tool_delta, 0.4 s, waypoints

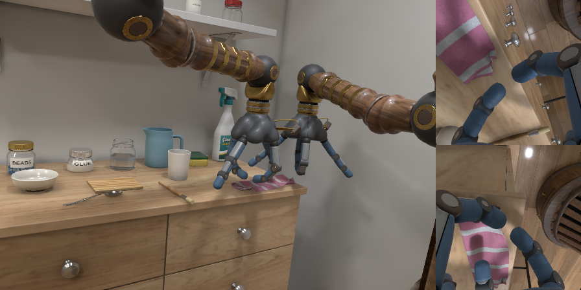R 268 256 1021, 0 100 0, -12 0 -99, 14, tips 0 -17 163, 144 0 159, 0 17 163, -144 0 159. L 108 254 893, 0 100 0, 81 0 -59, 18, tips 0 19 163, 146 0 158, 0 -19 163, -146 0 157. Camera 295, 2 18 98, 100 -9 0

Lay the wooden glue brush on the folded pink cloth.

R420587495501500530509t500495500i502500498m500505500r498500498 L370414497500500509501t500500500i499500500m500499500r500500500
